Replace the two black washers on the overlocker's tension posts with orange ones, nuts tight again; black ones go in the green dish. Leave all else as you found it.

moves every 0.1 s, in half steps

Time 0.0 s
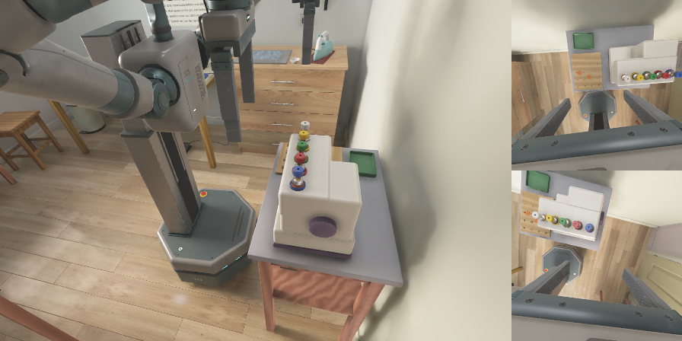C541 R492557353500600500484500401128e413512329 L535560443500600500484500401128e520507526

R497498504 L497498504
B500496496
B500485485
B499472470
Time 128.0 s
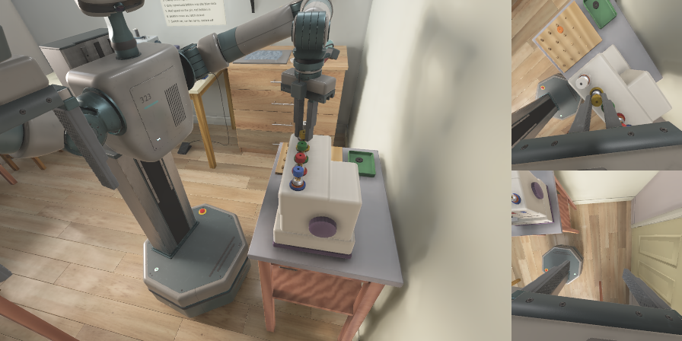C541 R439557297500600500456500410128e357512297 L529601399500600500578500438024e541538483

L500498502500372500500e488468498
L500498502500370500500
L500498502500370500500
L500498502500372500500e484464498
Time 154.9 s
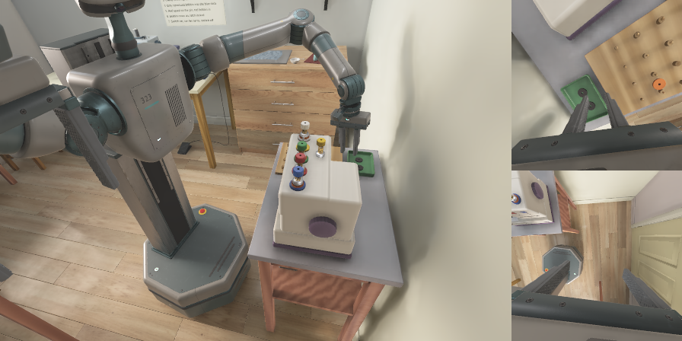C541 R439557297500600500456500410128e357512297 L582657450513599496420513558038e539556523

L407500563502492510500e472518575
L407498563502492510500e470524574
L407500565502492512500
L407500563502492512500
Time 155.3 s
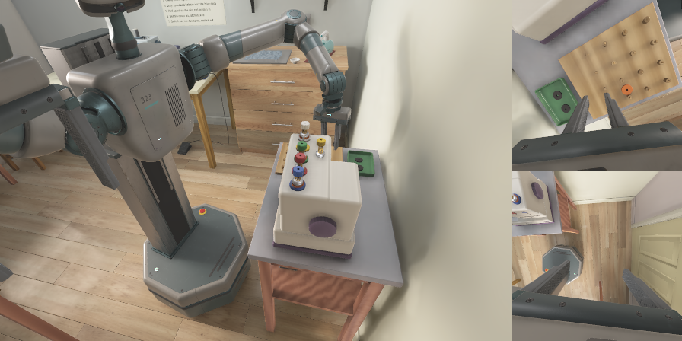C541 R439557297500600500456500410128e357512297 L566657461507600498416507554038e534559537

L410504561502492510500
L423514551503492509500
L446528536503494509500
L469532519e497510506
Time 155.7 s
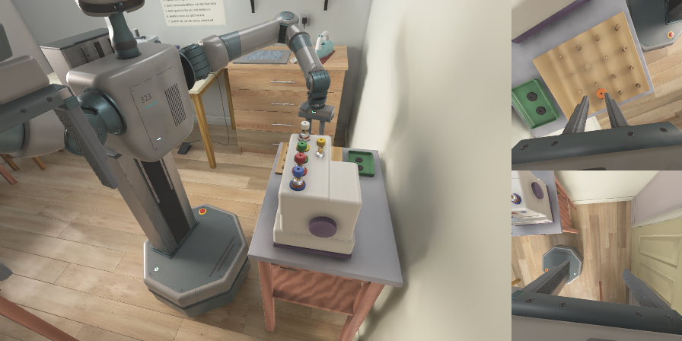C541 R439557297500600500456500410128e357512297 L553659470502600499414502550038e528562547

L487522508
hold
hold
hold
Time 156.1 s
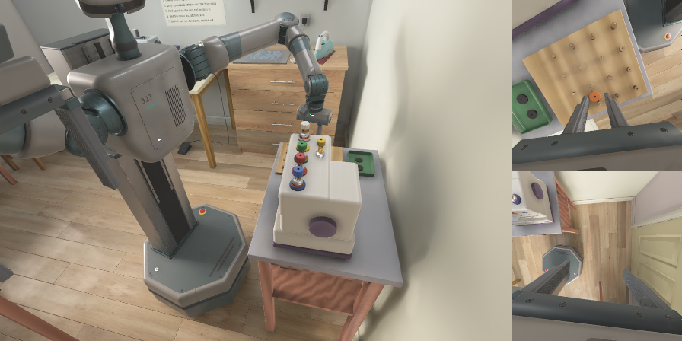C541 R439557297500600500456500410128e357512297 L551662471500600500413500550038e528563547

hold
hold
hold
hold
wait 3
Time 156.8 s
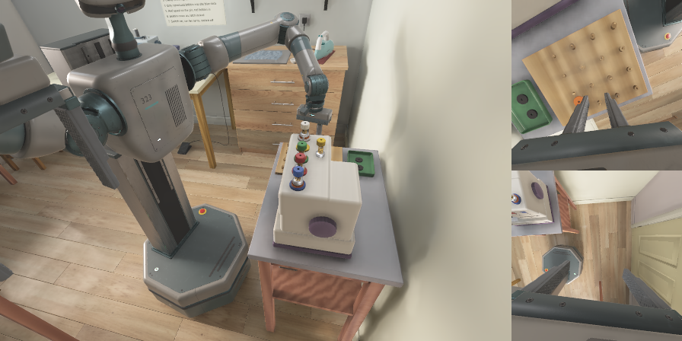C541 R439557297500600500456500410128e357512297 L551662471500600500413500550038e529563547

L521494493
L545492485
L564496479
L564506479
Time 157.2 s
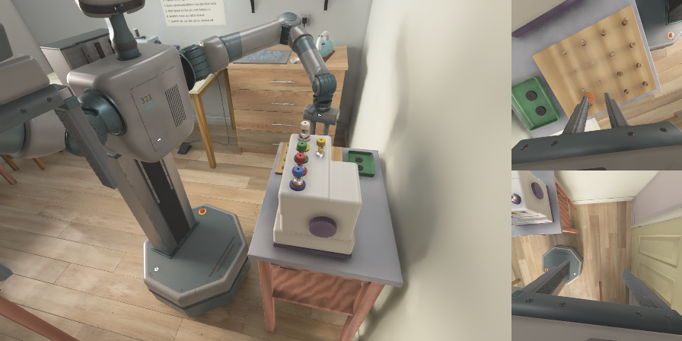C541 R439557297500600500456500410128e357512297 L559662468500600500413500550038e531562543

L545522487500500500500
L521534493500500500500
L504534499e511508481
L500528502e508504485
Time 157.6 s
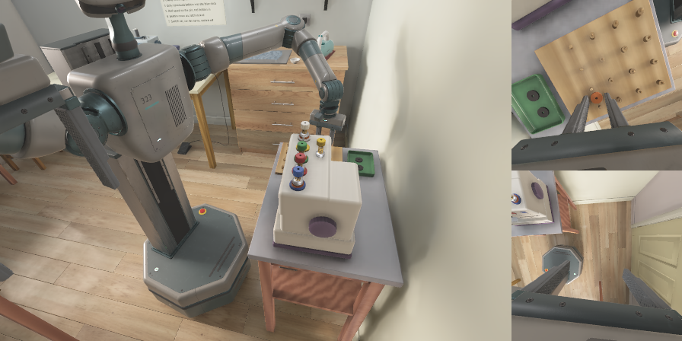C541 R439557297500600500456500410128e357512297 L563667467499600500413499550038e533564539

L500514502e505506491
hold
hold
L498500502500500500486
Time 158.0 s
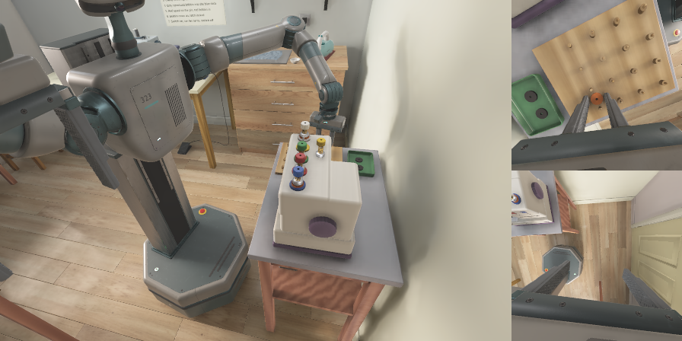C541 R439557297500600500456500410128e357512296 L563669467500600500413500550038e534565538

hold
L498498500
hold
L498498500500500500494
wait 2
L498494502
L498490502
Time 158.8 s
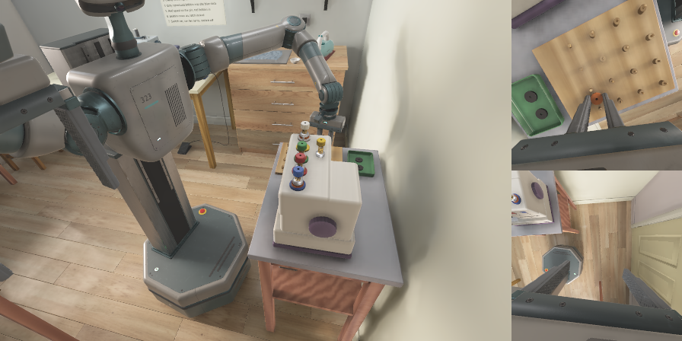C541 R439557297500600500456500410128e357512296 L563669467500600500413500550029e534565538

L500482502
L498472500
L497446495500502500500
L494418489500504500500
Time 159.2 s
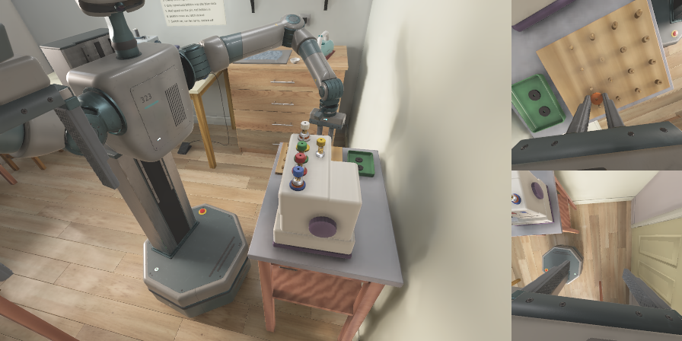C541 R439557297500600500456500410128e357512296 L563664467500600500413500550029e533563539

L486396476500506500500e497454493
L477386462500508500500e501446482
L472384447500508500500e504442472
L467386438500510500500e508444463
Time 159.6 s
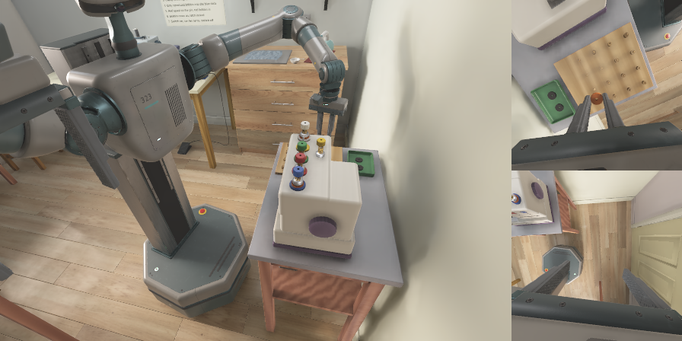C541 R439557297500600500456500410128e357512297 L560645461500600500416500554029e532554538

L465390436500510500500e509444457
L466390434500510502500e507440455
L463390436500510502500e506440450
L463390436500510500500
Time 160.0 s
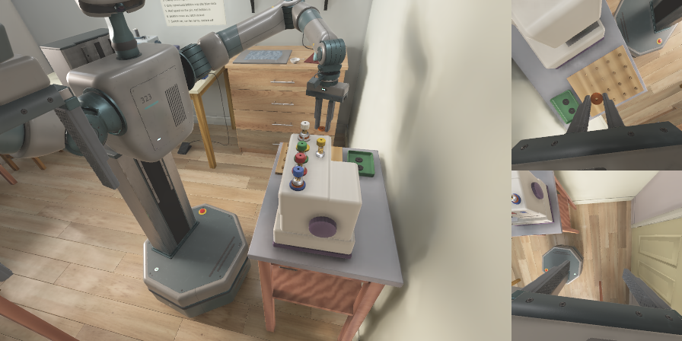C541 R439557297500600500456500410128e357512297 L554626449500600500419500559029e534544530

L464390434500510500500
L464392434500510500500
L462394429500510502500
L461398427500510502500
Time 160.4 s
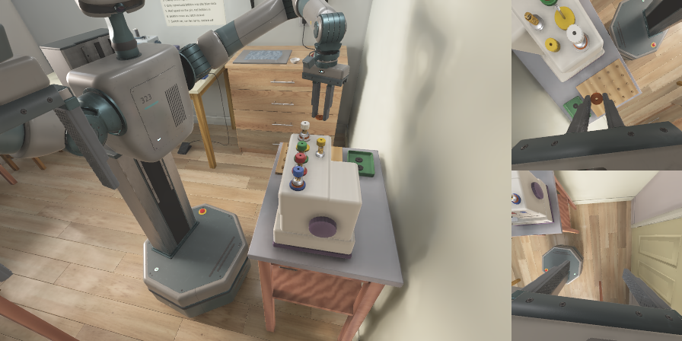C541 R439557297500600500456500410128e357512297 L548607437500600500423500564029e534533521

L456406420500510500500
L453416414500510500500e495442414
L448434405500510500500e494446404
L445452394500510500500
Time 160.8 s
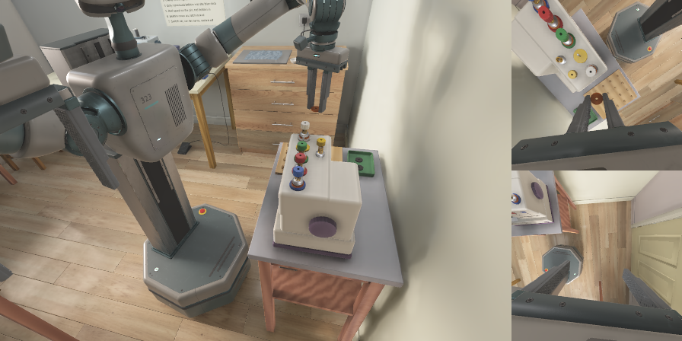C541 R439557297500600500456500410128e357512297 L540592422500600501427500568029e533523506

L442476390498510500500
L442498390498510500500
L453526412498508500500
L465546440
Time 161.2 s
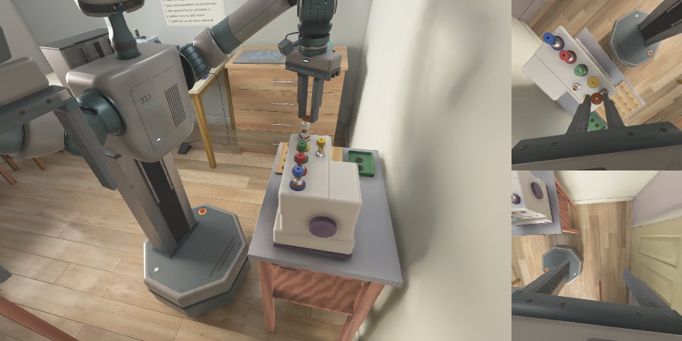C541 R439557296500600500456500410128e357512297 L532590404500600501431500572029e533519487

L483548469
L491538491
L498522500
hold
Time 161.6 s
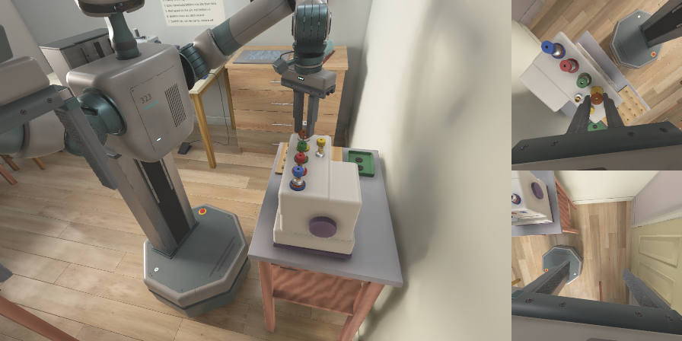C541 R439557297500600500456500410128e357512297 L529598398500600500432500573029e534522483

hold
hold
hold
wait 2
L499498504
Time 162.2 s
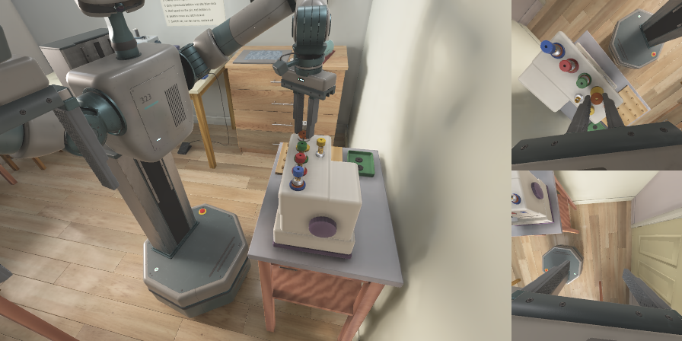C541 R439557297500600500456500410128e357512297 L529598398500600500432500573029e534522483

L499498506
hold
hold
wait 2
L500502502
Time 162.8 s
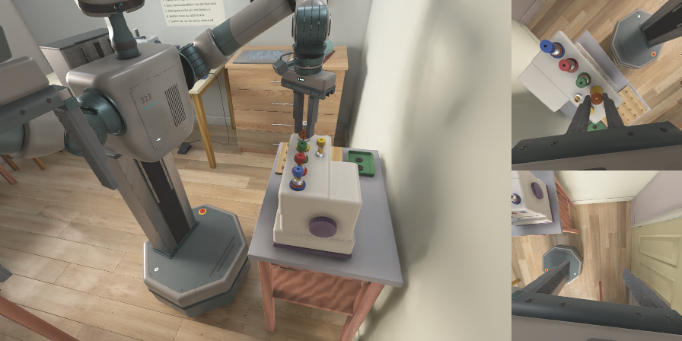C541 R439557297500600500456500410128e357512297 L529598399500600500432500573029e534522483

L500506502
L498510502
L498512502
hold
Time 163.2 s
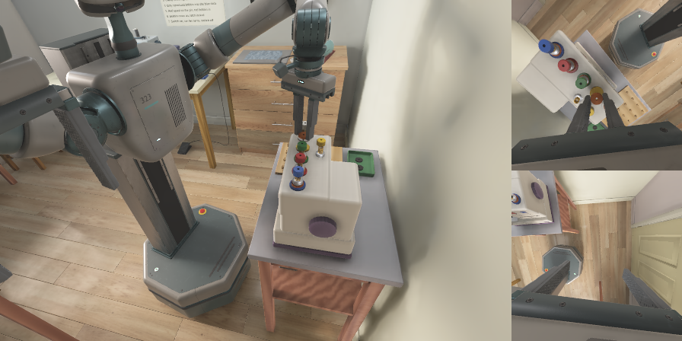C541 R439557297500600500456500410128e357512297 L529600399500600500432500573029e535523483

hold
hold
hold
L499518504
L499536504
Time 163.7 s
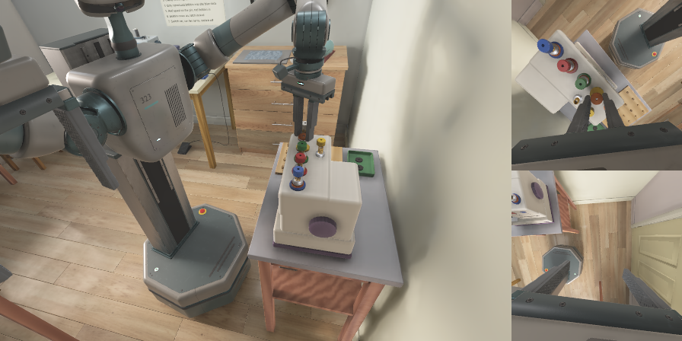C541 R439557297500600500456500410128e357512297 L529601398500600500432500573029e535524483

L499540504
L500530502
L500520502
L498514502500502500510
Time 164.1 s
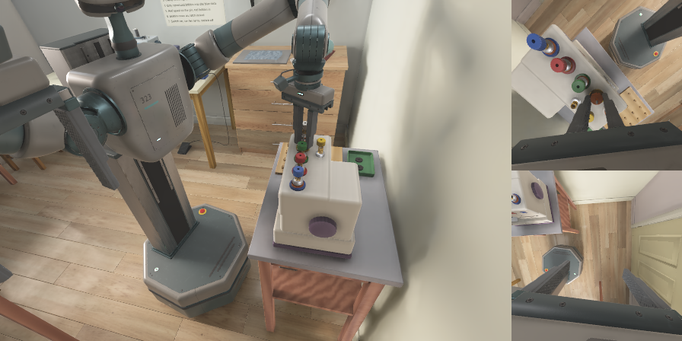C541 R439557297500600500456500410128e357512297 L529607399500600500432500573029e536527482

L498508502500502500509
hold
hold
L499496504
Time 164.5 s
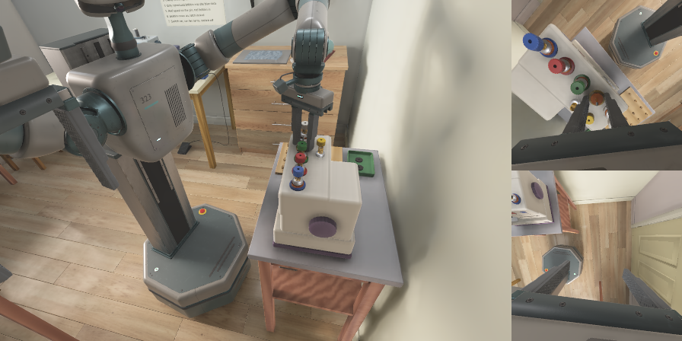C541 R439557297500600500456500410128e357512297 L529609398500600500432500573038e537527482

L499488504
L499478504
L500462502
L500450502
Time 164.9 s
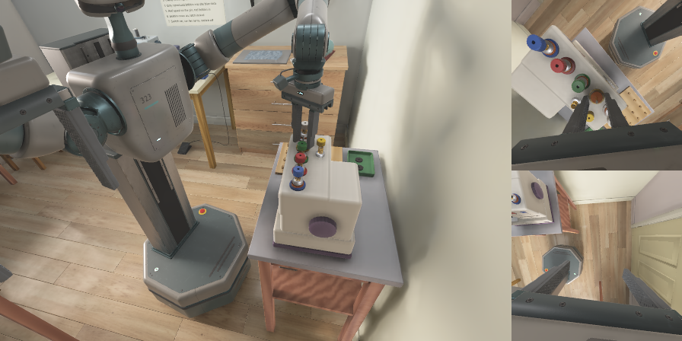C541 R439557297500600500456500410128e357512297 L529606399500600500432500573038e536526482

L498442502e486472502
L500442502500500500496e484470500
L509448495
L521458485
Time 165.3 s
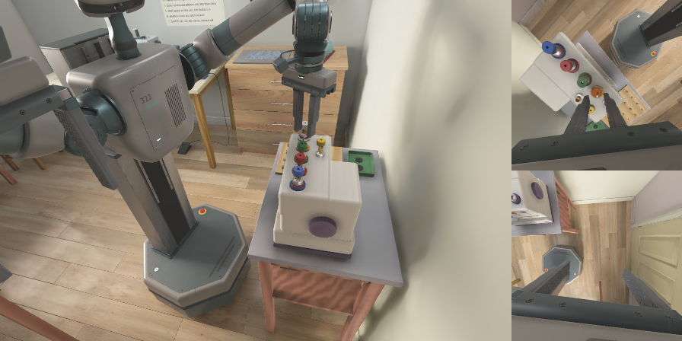C541 R439557297500600500456500410128e357512297 L529596398500600500432500573034e533521483

L537474471
L548490461
L547508461
L539522470
